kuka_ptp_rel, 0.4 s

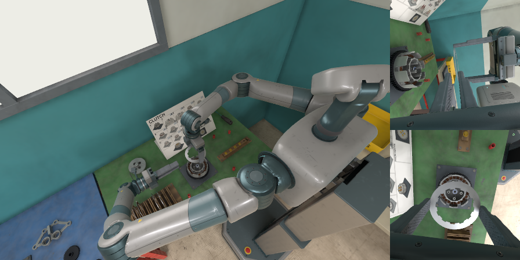R joints 84 -15 -87 89 84 -93 17, 427 246 232, -1 1 -100, -100 6 1, 109. L joints 79 77 -120 90 1 78 -41, 430 367 225, -4 -100 -8, 0 -8 100, 16. Torso joints 816. Base. Camera -1 473 1065, 53 -30 -80, -57 -82 -8

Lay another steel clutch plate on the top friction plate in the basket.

R: PTP_REL {A1 -4.98, A2 -0.22, A3 -5.06, A4 -2.34, A5 -4.44, A6 3.61, A7 5.65}
R: GRIP(99.2)
L: PTP_REL {A1 10.68, A2 8.98, A3 4.98, A4 4.16, A5 -28.43, A6 -2.40, A7 20.66}
